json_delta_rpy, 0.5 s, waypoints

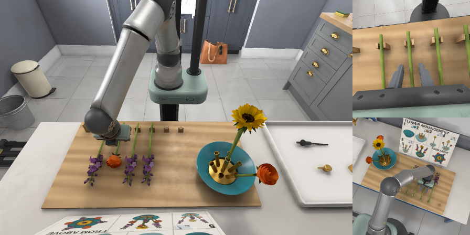R 451 -182 37, -41 -4 -91, -1 100 -4, 32. Camera 868 17 593, -69 3 -72, 1 100 3

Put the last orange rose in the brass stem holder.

{"arm": {"position": {"x": -1.5, "y": 0.1, "z": -3.9}, "rotation": {"roll": 0.0, "pitch": -0.1, "yaw": 0.1}, "grip": 0.00}}
